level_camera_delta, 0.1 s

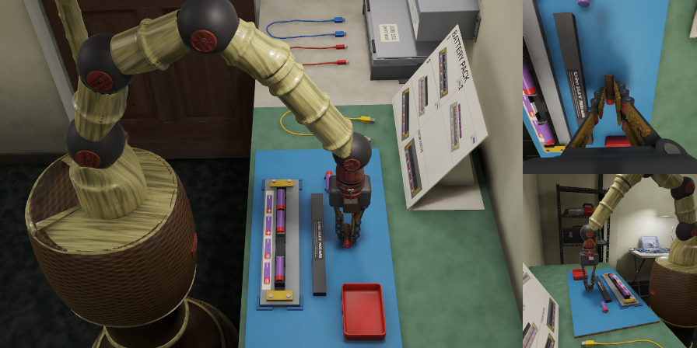R 126 1277 964, 0 100 0, 100 0 -3, 17. Camera 1320, -5 74 67, 100 6 0

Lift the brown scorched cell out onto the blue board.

R500504500501500500513
